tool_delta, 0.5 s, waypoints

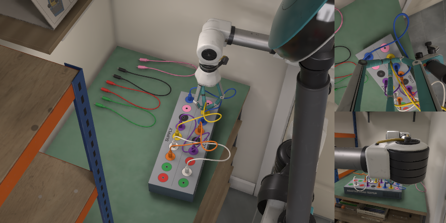R 123 1390 1097, 0 100 0, 25 0 -97, 2, tips 0 -7 198, 8 5 199, -6 4 199. Base. Camera 1486, -1 79 61, 100 1 0

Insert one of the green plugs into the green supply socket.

R474485423499500501524t500487501i510505501m488506501 B500500500
